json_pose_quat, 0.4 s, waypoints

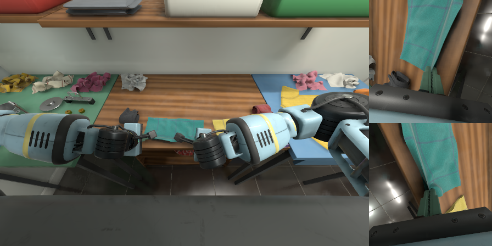R 441 -59 800, 57 2 -82, 82 -10 56, 2. L 459 174 801, 55 -9 -83, -83 2 -55, 2. Base. Head 0 54. Camera 197 0 1271, 58 0 -81, 0 -100 0
{"right": {"position": [0.441, -0.059, 0.800], "rotation": [0.192, 0.707, 0.643, 0.225], "gripper": 0.002}, "left": {"position": [0.459, 0.174, 0.801], "rotation": [0.175, -0.661, 0.691, -0.234], "gripper": 0.002}, "base": [0.000, 0.000, 0.000], "head": [0.002, 0.949]}

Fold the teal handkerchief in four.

{"right": {"position": [0.445, -0.059, 0.803], "rotation": [0.190, 0.705, 0.646, 0.223], "gripper": 0.016}, "left": {"position": [0.464, 0.174, 0.805], "rotation": [0.176, -0.661, 0.691, -0.233], "gripper": 0.016}, "base": [0.001, 0.000, 0.000], "head": [-0.012, 0.937]}
